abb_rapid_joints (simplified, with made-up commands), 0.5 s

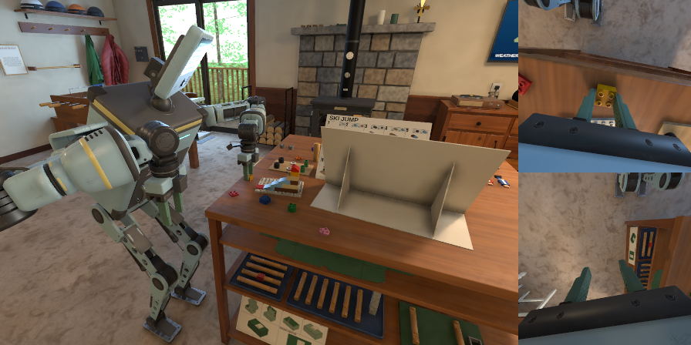R joints 136 65 -84 127 -74 101 -127, 400 -285 150, 0 1 -100, -18 98 1, 50. L joints 130 61 -103 139 88 -83 75, 359 238 20, -1 1 -100, 5 100 1, 31. Torso joints 318. Base. Camera 839 -710 540, -37 82 -43, 91 41 0
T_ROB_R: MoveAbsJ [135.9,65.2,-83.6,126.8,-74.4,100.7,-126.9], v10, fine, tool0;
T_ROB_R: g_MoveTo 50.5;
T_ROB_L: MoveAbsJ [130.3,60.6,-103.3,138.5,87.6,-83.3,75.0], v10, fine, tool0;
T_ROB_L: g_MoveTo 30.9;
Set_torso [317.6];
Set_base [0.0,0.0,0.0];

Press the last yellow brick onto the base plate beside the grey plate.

T_ROB_L: MoveAbsJ [132.2,60.8,-101.3,137.6,91.0,-85.0,74.1], v20, fine, tool0;
T_ROB_L: g_MoveTo 0.5;
